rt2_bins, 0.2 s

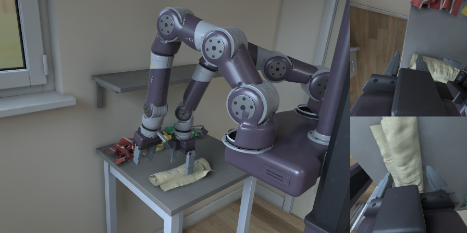R 397 100 828, 0 0 -100, 99 -13 0, 93. L 448 248 883, 30 0 -95, 0 -100 0, 45. Base. Camera -332 803 1407, 70 -63 -35, -66 -75 5

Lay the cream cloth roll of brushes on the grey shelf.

0 129 129 121 128 128 129 3 128 128 128 128 128 128 133 128 128 128
